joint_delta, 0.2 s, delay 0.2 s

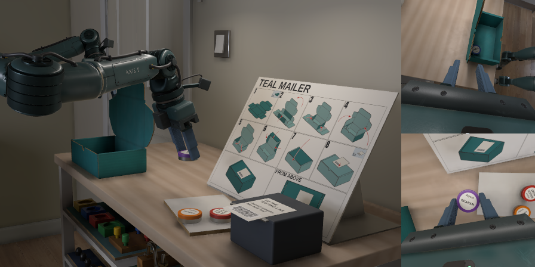R joints 64 53 -61 84 65 -77 25, 585 -352 958, 35 1 -94, 2 -100 0, 46. L joints 65 27 -34 60 84 -98 -66, 594 178 1038, 1 -64 -77, -100 -1 0, 36. Torso joints 431. Base. Camera 43 -1301 1204, 51 84 -18, 86 -52 1

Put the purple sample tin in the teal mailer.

R507434468593448453651497 B500500500
